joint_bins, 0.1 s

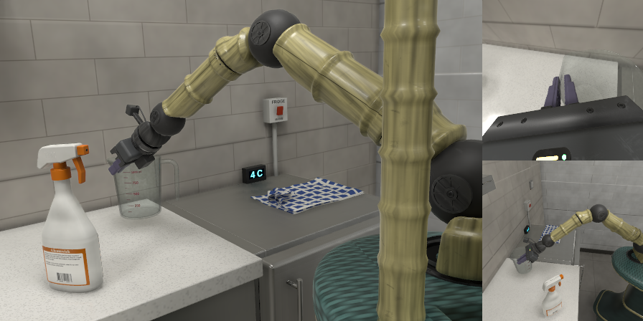R joints -34 52 14 74 -1 0 -17, 632 539 176, 53 63 -57, 79 -61 6, 9. Torso joints 683. Camera -432 353 401, 97 -11 -21, -13 -99 -5

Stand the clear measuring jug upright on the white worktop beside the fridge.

122 128 128 129 127 127 128 0 128
